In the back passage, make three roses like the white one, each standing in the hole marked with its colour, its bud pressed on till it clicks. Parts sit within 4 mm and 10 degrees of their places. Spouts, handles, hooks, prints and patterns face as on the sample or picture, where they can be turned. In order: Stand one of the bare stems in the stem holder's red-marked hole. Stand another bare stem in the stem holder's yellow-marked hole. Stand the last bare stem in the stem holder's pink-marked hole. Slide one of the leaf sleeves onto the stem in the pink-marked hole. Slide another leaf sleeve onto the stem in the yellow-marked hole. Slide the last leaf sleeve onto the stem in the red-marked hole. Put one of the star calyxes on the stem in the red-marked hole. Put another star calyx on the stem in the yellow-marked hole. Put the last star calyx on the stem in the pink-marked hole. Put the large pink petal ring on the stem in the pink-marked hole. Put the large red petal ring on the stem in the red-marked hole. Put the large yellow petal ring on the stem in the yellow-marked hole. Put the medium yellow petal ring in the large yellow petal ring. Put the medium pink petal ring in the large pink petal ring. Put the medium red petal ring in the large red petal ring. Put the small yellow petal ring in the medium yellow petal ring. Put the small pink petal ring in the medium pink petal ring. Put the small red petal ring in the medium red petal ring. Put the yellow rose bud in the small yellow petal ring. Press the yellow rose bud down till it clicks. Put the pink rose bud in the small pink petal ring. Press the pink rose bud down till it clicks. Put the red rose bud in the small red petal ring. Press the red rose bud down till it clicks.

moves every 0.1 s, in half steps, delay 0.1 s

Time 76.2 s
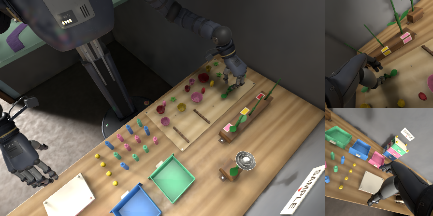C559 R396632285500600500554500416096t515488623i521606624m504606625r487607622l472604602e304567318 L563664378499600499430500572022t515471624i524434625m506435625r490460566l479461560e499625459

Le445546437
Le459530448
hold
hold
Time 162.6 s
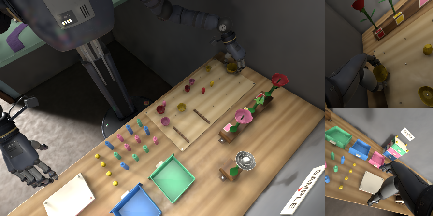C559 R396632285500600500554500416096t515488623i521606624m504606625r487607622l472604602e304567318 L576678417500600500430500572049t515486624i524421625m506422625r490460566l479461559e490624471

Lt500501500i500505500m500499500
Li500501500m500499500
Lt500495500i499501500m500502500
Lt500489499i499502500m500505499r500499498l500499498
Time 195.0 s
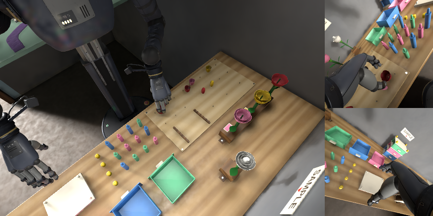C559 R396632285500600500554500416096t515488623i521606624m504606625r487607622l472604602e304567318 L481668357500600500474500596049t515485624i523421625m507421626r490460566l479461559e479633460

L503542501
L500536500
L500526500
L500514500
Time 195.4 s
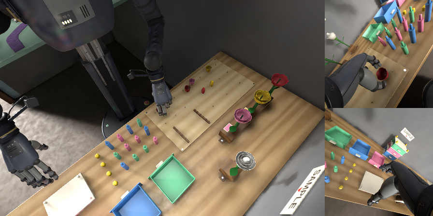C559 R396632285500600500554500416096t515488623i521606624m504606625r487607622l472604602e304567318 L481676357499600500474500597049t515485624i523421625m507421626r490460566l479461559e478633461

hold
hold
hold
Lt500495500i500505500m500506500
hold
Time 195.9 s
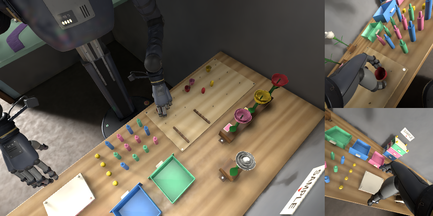C559 R396632285500600500554500416096t515488623i521606624m504606625r487607622l472604602e304567318 L481677357500600500474500597047t515484625i523422626m507422626r490460566l479461559e478633461

Lt500495500i500505500m500506500
Lt500496500i500505500m500506500
Lt500496500i500505500m500506500
Lt500501500i500505500m500503500
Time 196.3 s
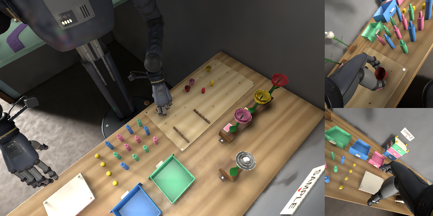C559 R396632285500600500554500416096t515488623i521606624m504606625r487607622l472604602e304567318 L481677357500600500474500597037t515480625i523428626m507428626r490460566l479461559e478633461

Lt500498500i500501500m500502499
Lt500492498i500502499m499503498r500500499l500500499
Lt501487498i500503499m499505498r500500497l500500497
Lt501486497i500505499l501500497
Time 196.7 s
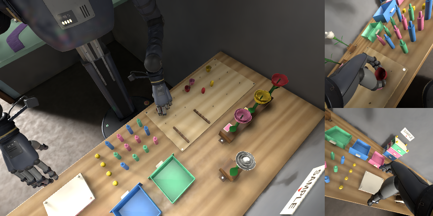C559 R396632285500600500554500416096t515488623i521606624m504606625r487607622l472604602e304567318 L481677357500600500474500597035t515479624i524429625m506430625r490460565l479461558e478633461

L500492500m500507498r500500497
L500476500i499506499r500500497l501499498
L507454501t500489498l500500498
L516430501r500500497l500500498
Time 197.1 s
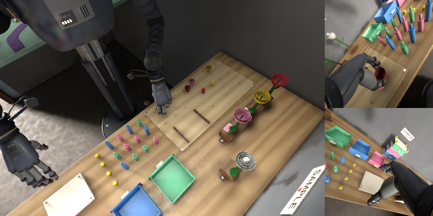C559 R396632285500600500554500416096t515488623i521606624m504606625r487607622l472604602e304567318 L481672357500600500474500596034t515478624i524430625m506430625r490460561l479460555e479632461

L539424504500498500500r500500497l500500498
L567434507500494500500
L588448510500494500500r500499497l500499498
L600460512500494500500
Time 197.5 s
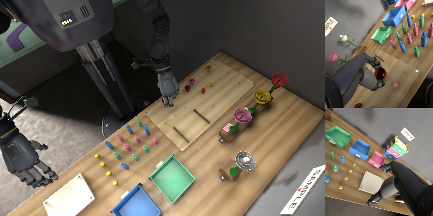C559 R396632285500600500554500416096t515488623i521606624m504606625r487607622l472604602e304567318 L492659359500600500471500596034t515478624i524430625m506430625r491460559l479460553e486631460

L604466512500492500500
L603468510500492500500r499499499l500499499
L603468510500492500500
L603468510500492500500
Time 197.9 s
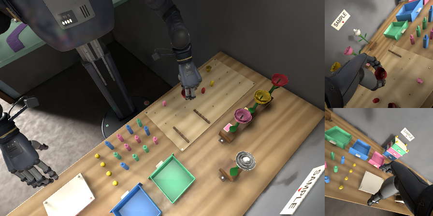C559 R396632285500600500554500416096t515488623i521606624m504606625r487607622l472604602e304567318 L517651362500600500465500594034t515478624i524430625m506430625r490459557l478458551e501623462

L604468512500492500500r500498499
L604468512500492500500
L604468512500492500500
L604468512499492498500
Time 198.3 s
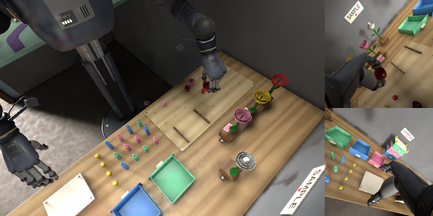C559 R396632285500600500554500416096t515488623i521606624m504606625r487607622l472604602e304567318 L539644364499600500460500592034t515478624i524430625m506430625r490457556l478458551e511616462

L603466510499492498500
L602468511502492499500
L602468511502494499500
L604468512500494500500
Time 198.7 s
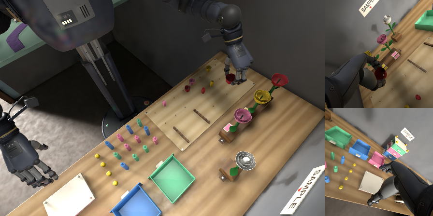C559 R396632285500600500554500416096t515488623i521606624m504606625r487607622l472604602e304567318 L561637367499600500455500589034t515478624i524430625m506430625r490457556l478458551e519609459

L604468512499492498500
L602468511499492498500
L599470510500492500500
L593474511500494500500
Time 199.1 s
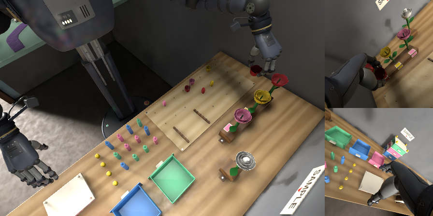C559 R396631285500600500554500416096t515488623i521606624m504606625r487607622l472604602e304567318 L584630370499600500450500587034t515478624i524430625m506430625r490457556l478458551e526602452

L579480510499496498500
L562486507
L546492505
L532498503
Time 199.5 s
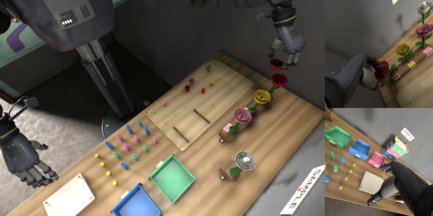C559 R396632285500600500554500416096t515488623i521606624m504606625r487607622l472604602e304567318 L598627372499600499449500586034t515478624i524430625m506430625r490457556l478458551e531598445

L523500503
L517500503
L512500501
hold
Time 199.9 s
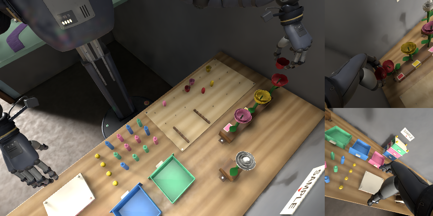C559 R396632285500600500554500416096t515488623i521606624m504606625r487607622l472604602e304567318 L602627372500600499449500586034t515478624i524430625m506430625r490457556l478458551e532596443

hold
hold
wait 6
L500500496501500502500
L500500491
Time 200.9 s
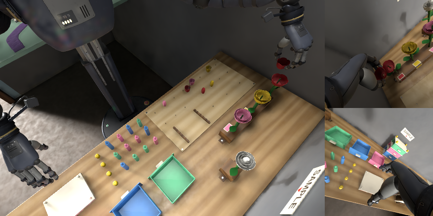C559 R396631285500600500554500416096t515488623i521606624m504606625r487607622l472604602e304567318 L602627372499600499449500586034t515478624i524430625m506430625r490457556l478458551e532596442

L497500479497500503500
L498500470495500504500
L497502464496500506500
L498502466496500506500
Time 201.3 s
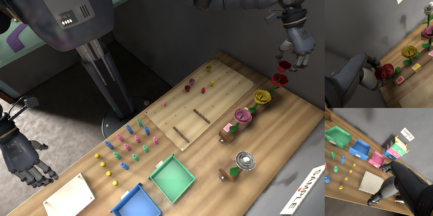C559 R396632285500600500554500416096t515488623i521606624m504606625r487607622l472604602e304567318 L602627366496600497449500586034t515478624i524430625m506430625r490457556l478458551e533596437

L497504475
L499506487498500501500
L498510496498500501500
L500514500
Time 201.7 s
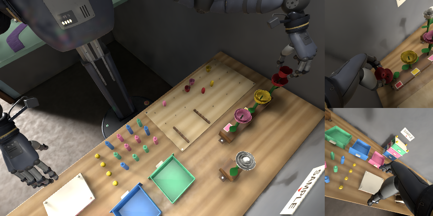C559 R396632285500600500554500416096t515488623i521606624m504606625r487607622l472604602e304567318 L601629362494600496449501586034t515478624i524430625m506430625r490457556l478458551e533597434

L500516500
L500516500
L500516500
L500518500
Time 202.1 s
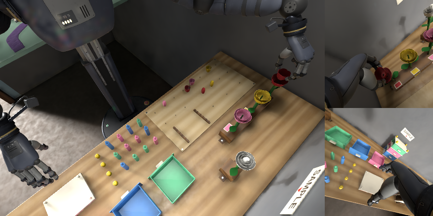C559 R396632285500600500554500416096t515488623i521606624m504606625r487607622l472604602e304567318 L601632362494600495449501586034t515478624i524430625m506430625r490457556l478458551e532598433

L499520503
L499518503
L500510500
hold
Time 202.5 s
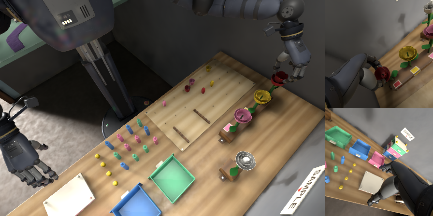C559 R396632285500600500554500416096t515488623i521606624m504606625r487607622l472604602e304567318 L601636363494600495449501586034t515478624i524430625m506430625r490457556l478458551e531599433

hold
hold
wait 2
Lt500494499i499503499m500503499
Lt501500500i500501500m500501500
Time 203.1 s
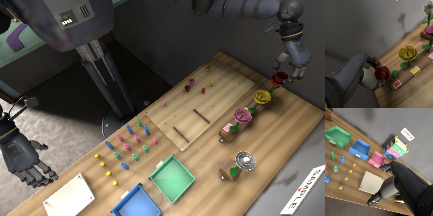C559 R396632285500600500554500416096t515488623i521606624m504606625r487607622l472604602e304567318 L601636362494600495449501586034t515478624i524430625m506430625r490457556l478458551e531599433

Lt500501500i500498500m500498500
Lt500502500i500497500m500497500
Lt500503500i500496500m500496500
Lt500506500i500494500m500494500r500501502l500501501
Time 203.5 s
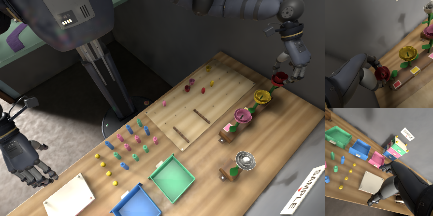C559 R396632285500600500554500416096t515488623i521606624m504606625r487607622l472604602e304567318 L601636362494600495449501586039t515481624i523427625m506427625r490457556l478458551e531599433

Lt500504500r500503503l500500503
Lr500502506l500501503
Lr500501504l501502506
Lr500500503
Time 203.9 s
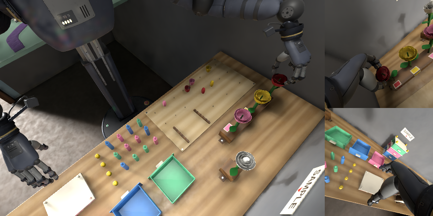C559 R396632285500600500554500416096t515488623i521606624m504606625r487607622l472604602e304567318 L601636362494600495449501586048t515485624i524422625m506422626r490460561l478460555e531599433

L500492500r500500502l500500503
L499476503r500500502l500500502
L486468517r500500502
L464472543500498500500r500500502
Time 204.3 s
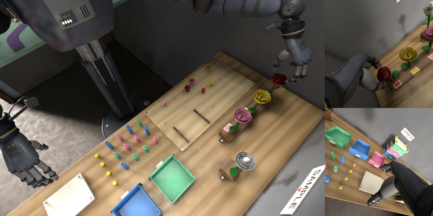C559 R396632285500600500554500416096t515488623i521606624m504606625r487607622l472604602e304567318 L600632364494600495449501586048t515485624i524422625m506422626r490460564l478461559e532598436

L444490565500494500500r500500502
L434510576502488499500r500500502
L427526577502482499500e452526607
L426536575502478499500e441530597
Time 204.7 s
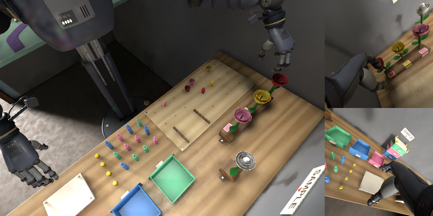C559 R396631285500600500554500416096t515488623i521606624m504606625r487607622l472604602e304567318 L587633379496600496442501581048t515485624i524422625m506422626r490460566l478461559e524603458

L427542571503478501500e433532585
L428544570504476500500e427532572
L429548572504476500500e420534565
L432550573504476498500e412536558
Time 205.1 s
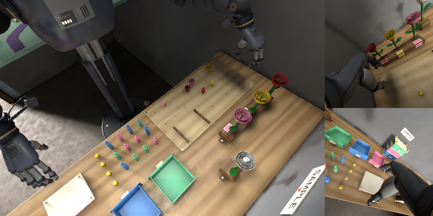C559 R396631285500600500554500416096t515488623i521606624m504606625r487607622l472604602e304567318 L573640391497600497430500571048t515485624i524422625m506422626r490460566l478461559e513608471

L433554570504476498500
L434558567504476498500
L437562564504476500500
L438564561504478500500
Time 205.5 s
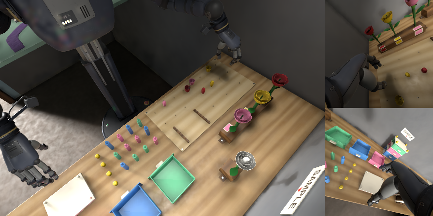C559 R396631285500600500554500416096t515488623i521606624m504606625r487607622l472604602e304567318 L557654408499600499417500556048t515485624i524422625m506422626r490460566l478461559e487617484

L443558554502482499500
L454550545502490499500
L468538532502496499500
L480526520
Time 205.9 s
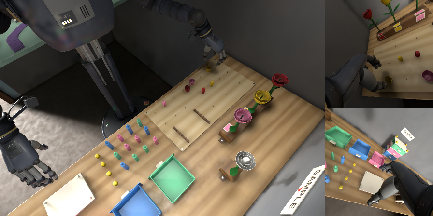C559 R396631285500600500554500416096t515488623i521606624m504606625r487607622l472604602e304567318 L547665418500600500412500548048t515485624i524422625m506422626r490460566l478461559e470619487

L491512509
L497504503
hold
hold
L500500500
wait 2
L500514500t500495500i500505500m500505500
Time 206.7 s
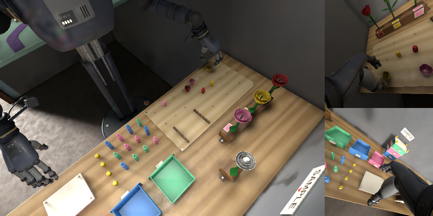C559 R396632285500600500554500416096t515488623i521606624m504606625r487607622l472604602e304567318 L545666419500600500412500548048t515485624i524422625m506422626r490460566l478461559e468618488

L500526500
L500538500t500495500
L500544500t500497500
L499538498t500493499i500503500m500504499r500500498l500500499
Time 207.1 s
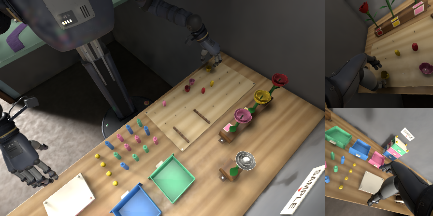C559 R396632285500600500554500416096t515488623i521606624m504606625r487607622l472604602e304567318 L545671419500600500412500548039t515481624i524427625m506426626r490460566l478461559e467619487

L500526500t500499500i500501500m500502500r499500500l501500500
L500514500500498500500m500499500r500500501
Li500499500m500498500r500500501l500500501
hold
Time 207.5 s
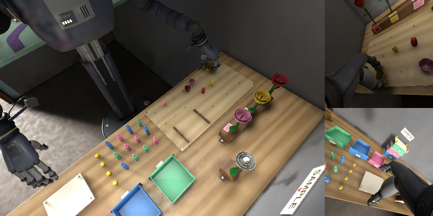C559 R396632285500600500554500416096t515488623i521606624m504606625r487607622l472604602e304567318 L545677419500600500412500548034t515478624i524428625m506428625r490460566l479461559e466621485

hold
Lt500495500i500505500m500505500
hold
Lt500495500i500505500
Lt500496500i500505500m500505500
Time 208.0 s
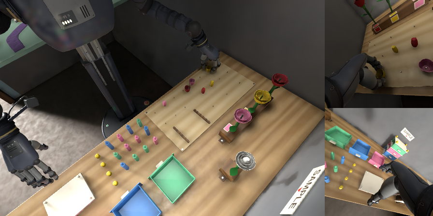C559 R396632285500600500554500416096t515488623i521606624m504606625r487607622l472604602e304567318 L545677419500600500412500548028t515475624i524432625m506431625r490460566l478461560e466621485

Lt499496500i500505500m500505500
Lt499496500i500505500m500505500
Lt500499500i500501500m500501500
Lt501494498i500502499m500501499r500500499l501500499
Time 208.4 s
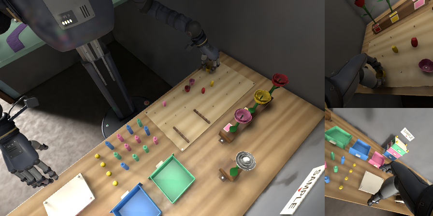C559 R396632285500600500554500416096t515488623i521606624m504606625r487607622l472604602e304567318 L545677419500600500412500548023t515474625i524436626m506435626r490460566l478461560e466621485

Lt502489497i499504498m500503498r500500497l501500497
Lt502487497i499506498m500505498
L500492500t501489497r500500497
L500478500m500506498r500500497l501500498
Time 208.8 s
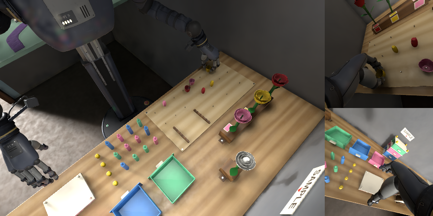C559 R396632285500600500554500416096t515488623i521606624m504606625r487607622l472604602e304567318 L545677419500600500412500548022t515472624i524435625m506434625r490460564l479461557e466621485

L501456497500502500500t501493498i499505499m500504499l501500498
L505434491500504500500r500500497l500500498
L513422476500508500500r500500497l500500498
L524424456500516500500l500500498
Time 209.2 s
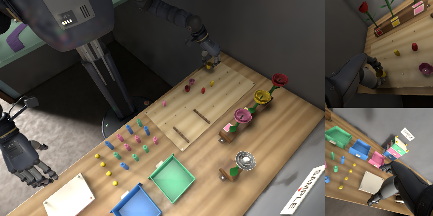C559 R396632285500600500554500416096t515488623i521606624m504606625r487607622l472604602e304567318 L546668418500600500413500549022t515472624i524435625m507435625r490460561l479461555e468619487

L535432438498522501500
L543442426500526500500i500504499r500499498l500499498
L546448422500528500500
L545450420500528500500
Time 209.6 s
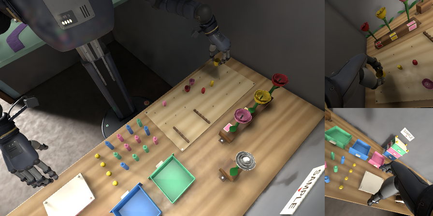C559 R396632285500600500554500416096t515488623i521606624m504606625r487607622l472604602e304567318 L554652404500600500423500563022t515472624i524436625m507435625r490460558l479460552e492615482

L543450421498528501500t501491498i499504499r499499499l500499499
L543450421498528501500
L543450421500528500500t501490498i499505499m499504498r499499499
L543450421500528500500t501489498m499505498r500498499l500499500
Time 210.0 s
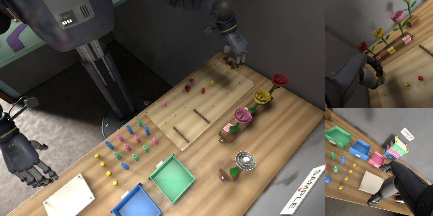C559 R396631285500600500554500416096t515488623i521606624m504606625r487607622l472604602e304567318 L564642387499600500438499578022t515472624i524436625m507435625r490459557l478459551e512608472

L543450421497528499500i499506498
L543450421497528499500t501489497
L540454425497526499500
L538462430500520500500
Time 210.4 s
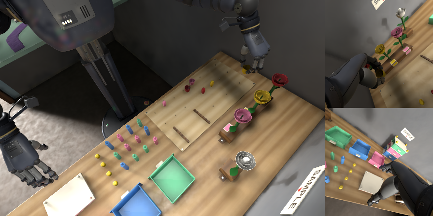C559 R396632285500600500554500416096t515488623i521606624m504606625r487607622l472604602e304567318 L572632372499600500453500588022t515472624i524436625m506435625r490457556l478458551e523603460

L532476439500512500500
L525486449
L518494463
L513496475t501493498i499504499m500504499
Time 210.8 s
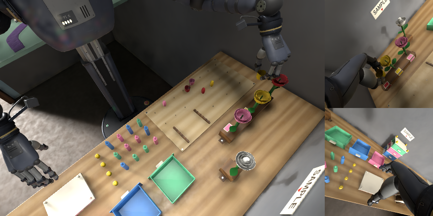C559 R396632285500600500554500416096t515488623i521606624m504606625r487607622l472604602e304567318 L580627359499600501463499593021t515472624i524436625m506435625r490457556l478458551e530600444

L510498482
L509500485
L507500490m500503499
hold
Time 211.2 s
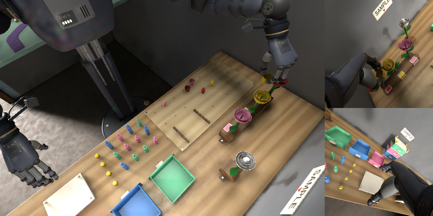C559 R396632285500600500554500416096t515488623i521606624m504606625r487607622l472604602e304567318 L582626354499600500462499593022t515472624i523436625m506435625r490457556l478458551e531600438

L500500500
hold
hold
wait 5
L498500496
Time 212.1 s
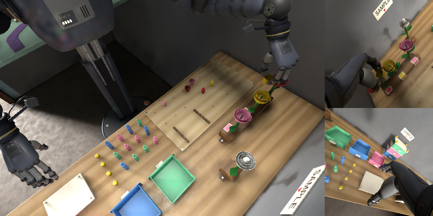C559 R396632285500600500554500416096t515488623i521606624m504606625r487607622l472604602e304567318 L582626354500600500462500593022t515472624i523436625m506435625r490457556l478458551e531600438

L498500490500498500500
L492500477
L489502466500496500500
L489504461
